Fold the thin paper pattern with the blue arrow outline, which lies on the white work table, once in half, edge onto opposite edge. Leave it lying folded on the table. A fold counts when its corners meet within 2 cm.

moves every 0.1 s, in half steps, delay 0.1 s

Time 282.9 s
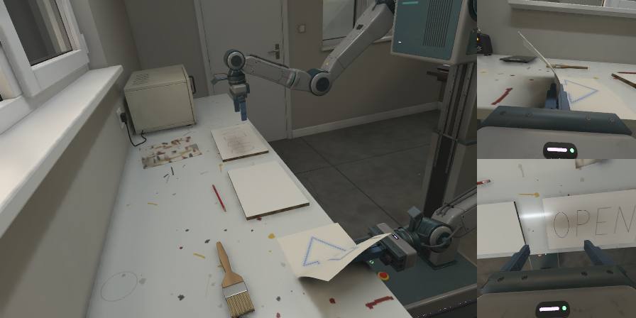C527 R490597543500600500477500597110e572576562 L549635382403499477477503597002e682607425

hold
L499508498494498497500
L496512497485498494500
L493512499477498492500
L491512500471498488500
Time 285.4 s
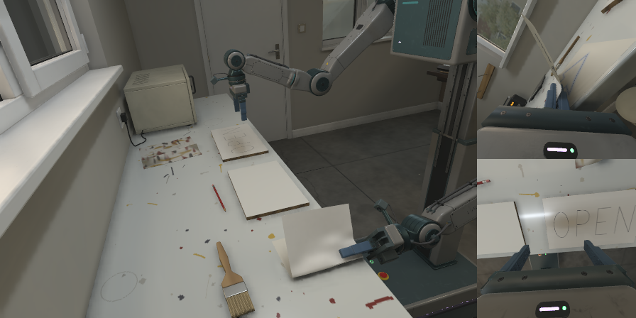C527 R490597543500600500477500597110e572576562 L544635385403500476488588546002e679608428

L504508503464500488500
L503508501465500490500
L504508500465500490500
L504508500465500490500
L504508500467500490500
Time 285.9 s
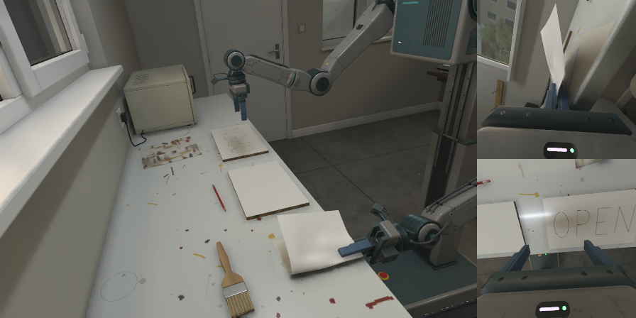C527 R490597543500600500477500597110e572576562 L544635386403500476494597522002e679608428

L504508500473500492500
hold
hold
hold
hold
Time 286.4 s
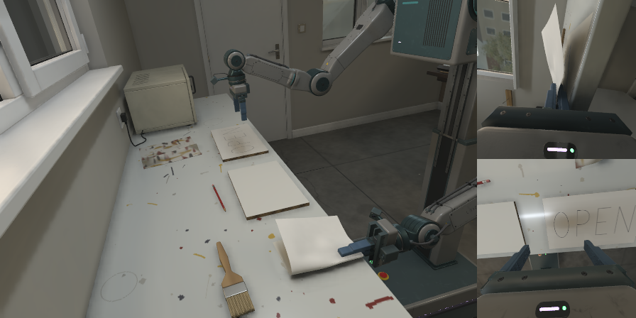C527 R490597543500600500477500597110e572576562 L544636386403500476499600505002e679608429

hold
L504506498515498503500
L505504497531498506500
L505504497549500510500
L505502497562500514500
L505504497570500516500
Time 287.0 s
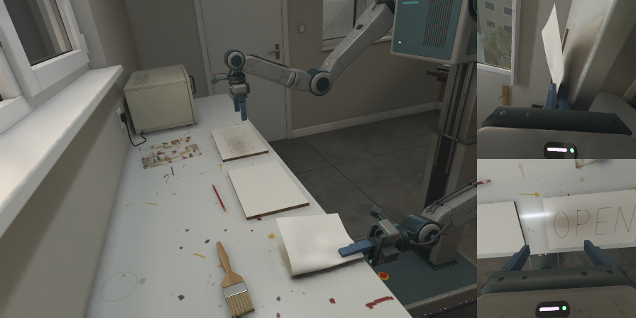C527 R490597543500600500477500597110e572576562 L544635385403500476496598517002e679608428

L505504497576498518500
L507506496578498519500
L506508494578498519500
L506508494578500519500
L505510493578500519500
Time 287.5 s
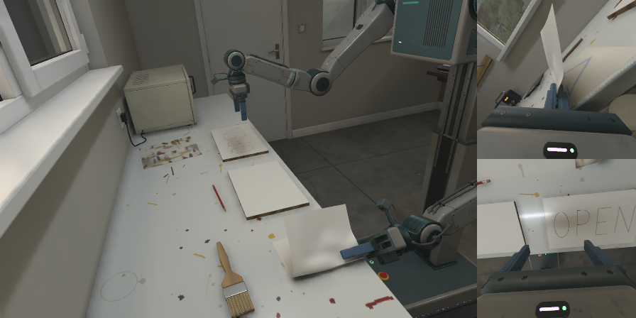C527 R490597543500600500477500597110e572576562 L545635384403500476484577562002e679608428

L507508492576500518500
L506506490576500518500
L506504490576500518500
L506502490578498517500
L506504490569500515500
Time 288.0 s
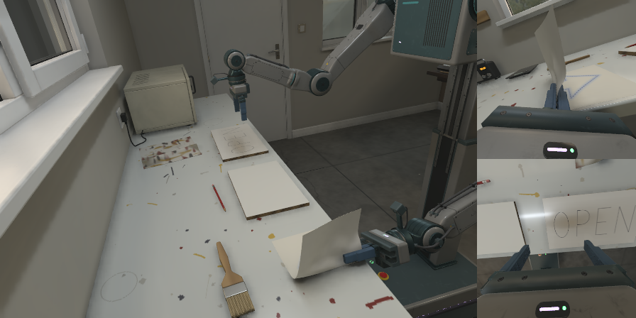C527 R490597543500600500477500597110e572576562 L545635382403499476477534591002e679607426

L505504493559500511524
L504504495540500506500
hold
hold
L503504501504500500500
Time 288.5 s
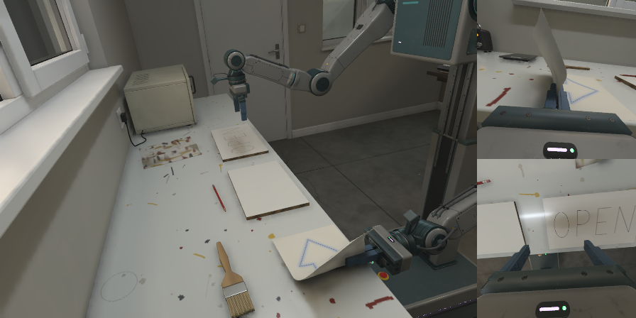C527 R490597543500600500477500597110e572576562 L546635381403500476476498597002e679607425

hold
L503496501505500502525
L507490492529500507500
L509484479552500513536
L511480467555500513500
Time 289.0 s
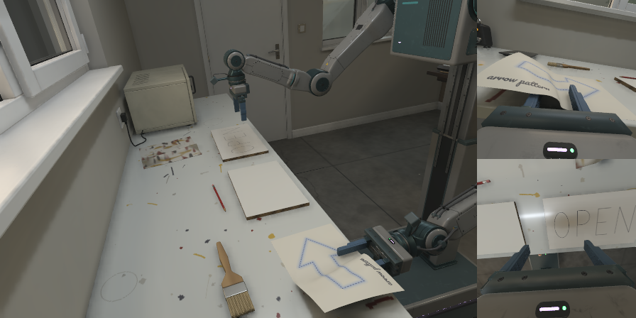C527 R490597543500600500477500597110e572576562 L546636380403501476476492597051e679607425

L512480459542500511525
L512488459526500506500
L510496465
L507500476
L506502485
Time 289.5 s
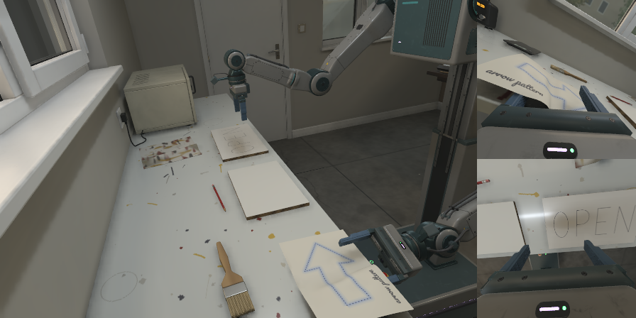C527 R490597543500600500477500597110e572576562 L547632374403500476477466591095e681604420

hold
hold
hold
hold
L504498495511500503500
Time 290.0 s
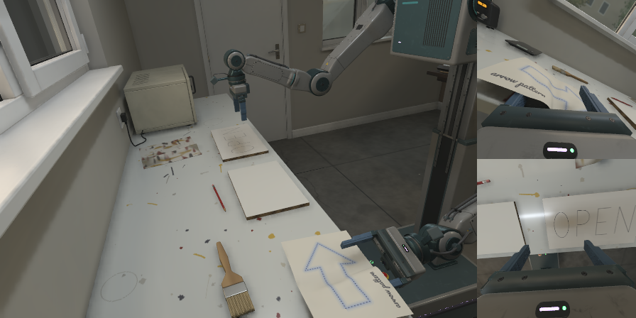C527 R490597543500600500477500597110e572576562 L548632372403500476478465591095e681604419

L505492493521500505500
L505486488532502505500
L506484485540502506500
L507482483543502508500
L506482481546502509500
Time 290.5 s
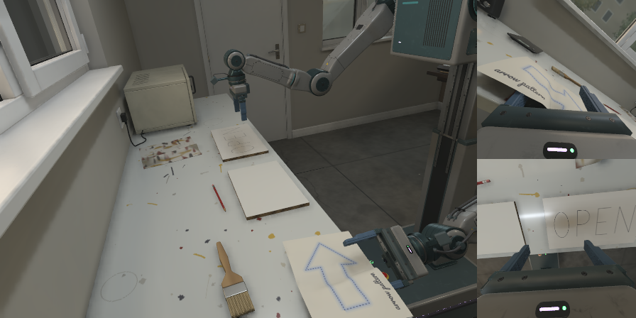C527 R490597543500600500477500597110e572576562 L548629370403501477480446582095e682602416

L507482480546504509500
L506484478546504509500
L505486477545504507500
L506486474545504507500
L506488469545504507500
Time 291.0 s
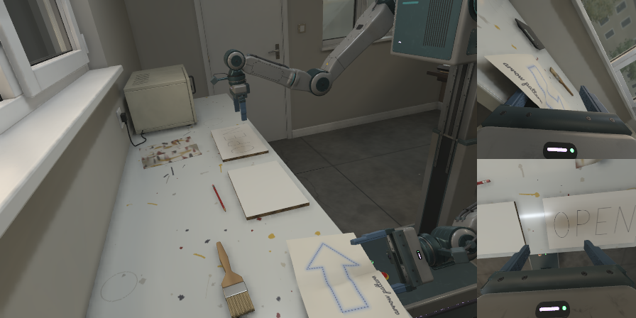C527 R490597543500600500477500597110e572576562 L549626366402502480485424564095e683600412

L505490468545504507500
L505492463545504507500
L506492460543504508500
L505494459538504507500
L507496462528502505500
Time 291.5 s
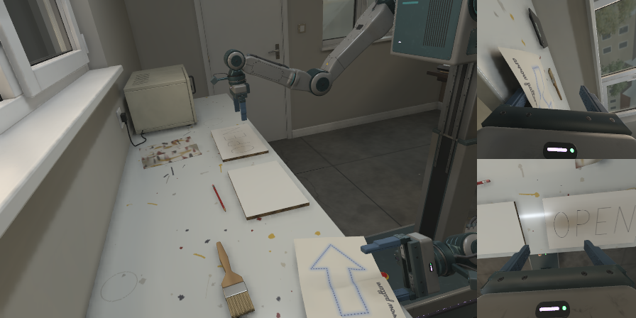C527 R490597543500600500477500597110e572576562 L550625359401503485492407535095e682596406

L505498475517500502500
L504500486
L503500494503500501500
hold
L502500499
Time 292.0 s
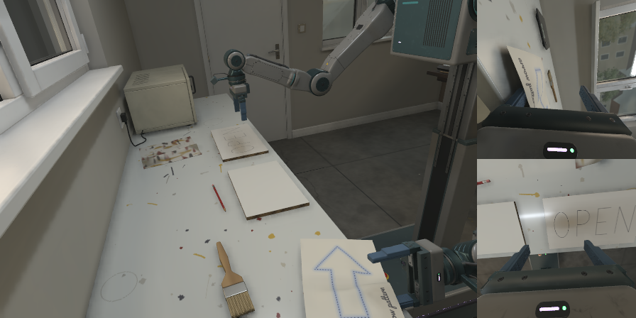C527 R490597543500600500477500597110e572576562 L550624355401503485493404527095e681595404

hold
L503500501
L509496504500498500500
L516494509
L527492517503496501500
L538490525504494503500
L544490531506492503500
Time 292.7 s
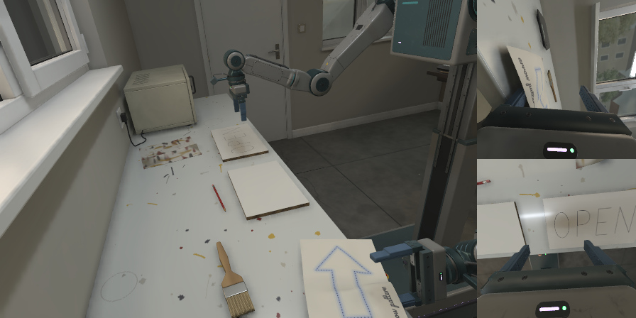C527 R490597543500600500477500597110e572576562 L552624356401503484493404526096e684595404

L547490532506492503500
L547494532508492502500
L546496530508492502500
L543498525509494504500
L537500518507496505496
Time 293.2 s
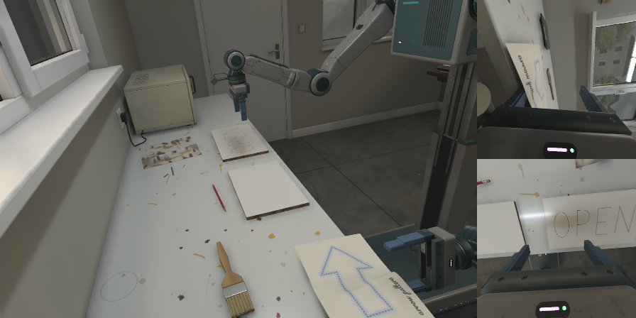C527 R490597543500600500477500597110e572576562 L562623362402502479494402520096e696594406

L527514513507498505500
L518530504506498503480
L512550496508500502500
L508562489508500502472
L508564477508500502500
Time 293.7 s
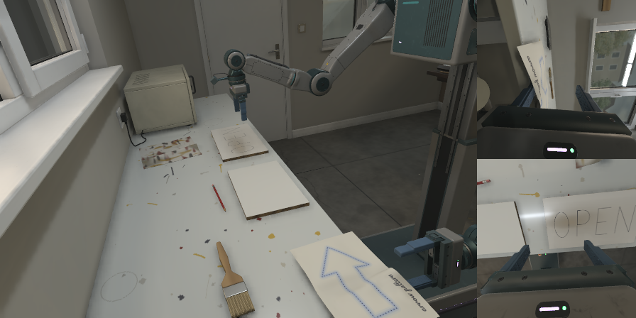C527 R490597543500600500477500597110e572576562 L566629363403500477496401515066e697596409

L509558470508500502500
L510538467
L511522469
L506508478
L505502488500500500497
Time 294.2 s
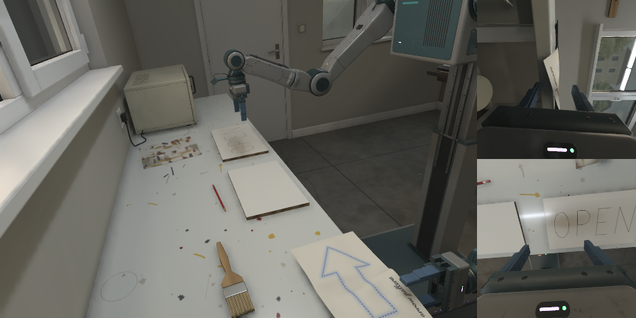C527 R490597543500600500477500597110e572576562 L568639357403500478498401511062e691597409

hold
hold
hold
hold
hold
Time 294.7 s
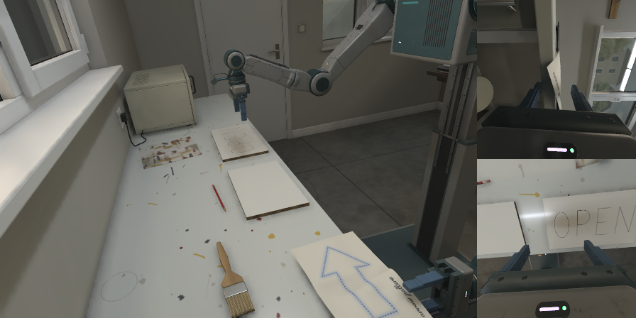C527 R490597543500600500477500597110e572576562 L568639356403500477497401511059e691597409

hold
hold
L502496504
L502494504
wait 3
L502496504500500500460
L502496504500500500460
L501496502500500500460
L501496502
L501496502500500500460
L501496502500500500475
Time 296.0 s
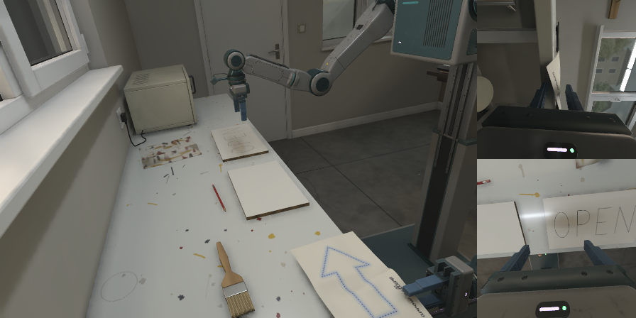C527 R490597543500600500477500597110e572576562 L568639356403500477497401511019e691597409

hold
hold
hold
hold
L504496503
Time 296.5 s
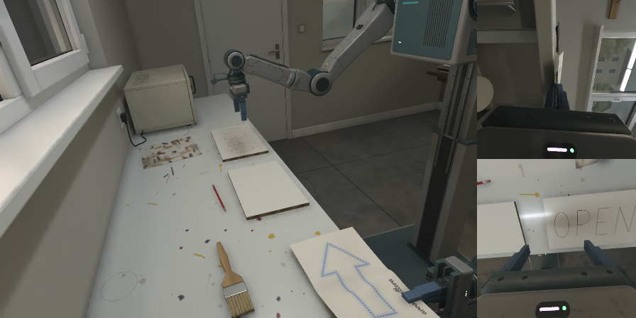C527 R490597543500600500477500597110e572576562 L568639356403500477497401511002e691597409

L509496504
L515496508500502500500
L525496509500504500500
L530496509500506500500
L530496509
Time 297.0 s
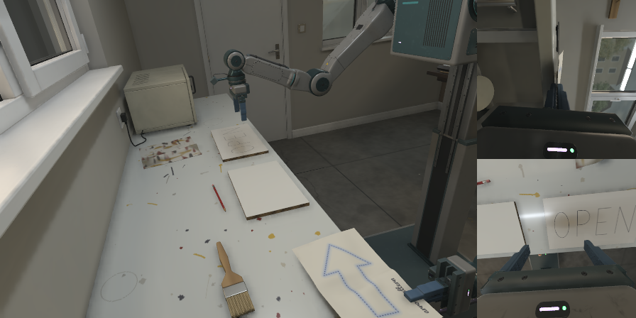C527 R490597543500600500477500597110e572576562 L570639356402500478497401511002e693596408

L524496507498504501534
L517498507
L509496504
hold
hold
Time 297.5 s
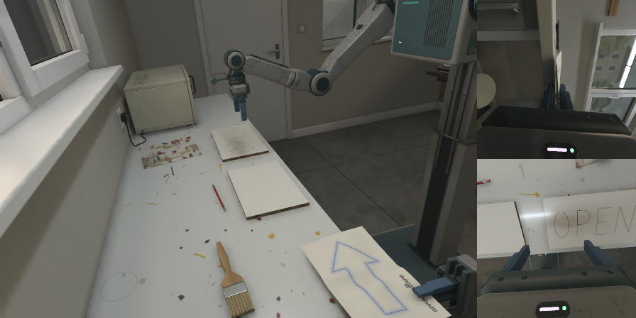C527 R490597543500600500477500597110e572576562 L574639357402500481498401511033e697595408

hold
L501496502
L494498501
L486500499500498500500
L476502497500496500500
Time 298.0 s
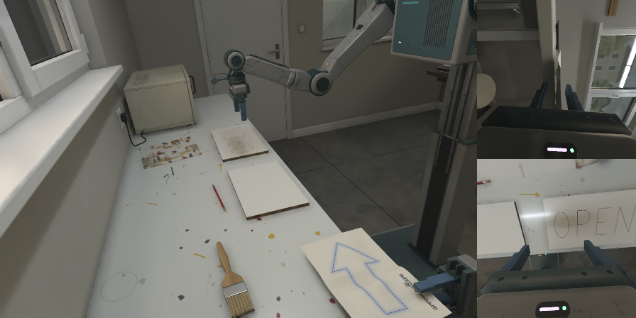C527 R490597543500600500477500597110e572576562 L573639357402500481498401511036e696595408

L470500496500494500500
L472500495
L478498496500496500500
hold
hold
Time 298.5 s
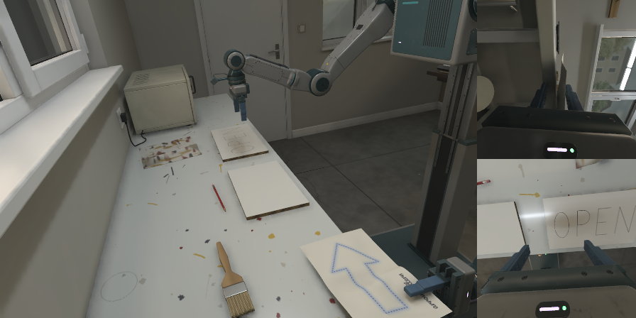C527 R490597543500600500477500597110e572576562 L568640356402500478498401511036e691597409

hold
hold
L501496502500500500464
hold
hold
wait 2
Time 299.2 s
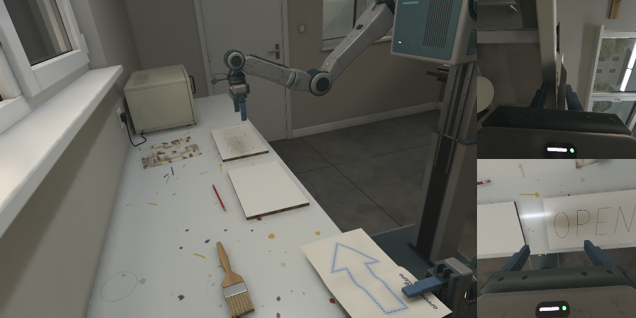C527 R490597543500600500477500597110e572576562 L568640356403500478497401511019e690597409

L502496504
hold
hold
L501492502497500499500
L501484502489500497500
